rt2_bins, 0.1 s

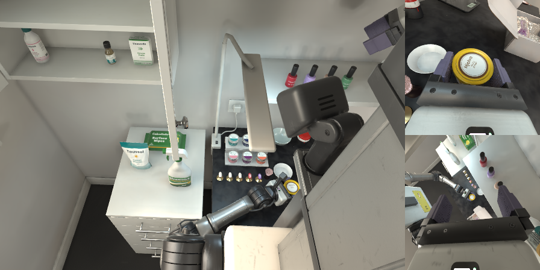R 558 -235 684, 17 62 -76, 91 -40 -12, 94. L 416 -175 65, 40 -88 -26, -91 -41 0, 71. Camera -86 199 1059, 61 2 -79, 4 -100 1

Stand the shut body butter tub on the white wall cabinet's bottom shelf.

0 128 128 128 128 128 128 0 128 128 132 128 128 128 89
